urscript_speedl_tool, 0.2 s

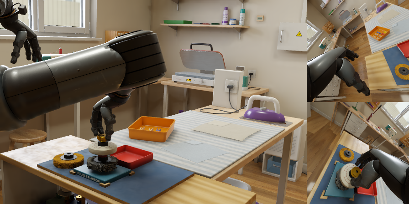R -141 307 1019, 0 100 -1, -60 1 80, 44, tips 17 16 123, 26 77 125, 6 77 125, -13 40 65. L -419 98 1145, 0 100 0, -30 0 -95, 96, tips 17 13 122, 29 -106 123, 6 -107 125, -18 -107 121. Camera 1291, 1 19 98, 100 -4 0

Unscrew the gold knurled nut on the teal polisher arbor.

speedl(in_tool([-0.003, 0.001, 0.002, 0.03, 0.02, 1.40]), a=5) # right
rq_move(137) # right
set_thumb([0.000, 0.000, 0.000]) # right
set_index([0.000, 0.000, 0.000]) # right
set_middle([0.000, 0.000, 0.000]) # right
set_ring([0.000, 0.000, 0.000]) # right
speedl(in_tool([0.001, 0.000, 0.000, 0.00, 0.00, 0.00]), a=5) # left
rq_move(0) # left
set_thumb([0.000, 0.000, 0.000]) # left
set_index([0.000, 0.000, 0.000]) # left
set_middle([0.000, 0.000, 0.000]) # left
set_ring([0.000, 0.000, 0.000]) # left
